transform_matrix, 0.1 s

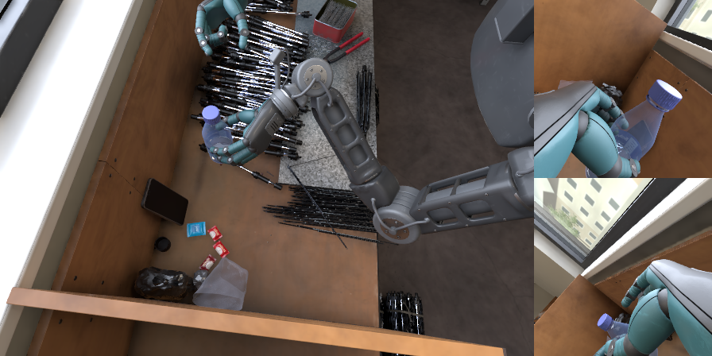R 595 29 334, -33 93 -16, 94 34 0, 33, tips 15 14 124, 15 80 126, 6 43 74, -10 41 66. L 600 164 216, 88 3 -46, 4 -100 0, 43, tips 15 -17 124, 21 -75 125, 4 -76 125, -12 -74 121. Base. Camera 468 478 775, 4 -39 -92, -99 -11 0
right matrix: -0.053 0.941 -0.334 0.595 0.154 0.338 0.929 0.029 0.987 -0.002 -0.163 0.334; gripper: 0.033; thumb: 0.015 0.014 0.124; index: 0.015 0.080 0.126; middle: 0.006 0.043 0.074; ring: -0.010 0.041 0.066
left matrix: 0.465 0.038 0.885 0.600 0.015 -0.999 0.035 0.164 0.885 -0.003 -0.465 0.216; gripper: 0.043; thumb: 0.015 -0.017 0.124; index: 0.021 -0.075 0.125; middle: 0.004 -0.076 0.125; ring: -0.012 -0.074 0.121
base: 0.000 0.000 0.000

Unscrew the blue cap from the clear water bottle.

right matrix: -0.053 0.941 -0.333 0.595 0.154 0.337 0.929 0.029 0.987 -0.002 -0.163 0.334
left matrix: 0.465 -0.015 0.885 0.586 -0.010 -1.000 -0.012 0.125 0.885 -0.003 -0.465 0.231; gripper: 0.028; thumb: 0.016 -0.043 0.118; index: 0.021 -0.060 0.122; middle: 0.004 -0.068 0.123; ring: -0.012 -0.070 0.121
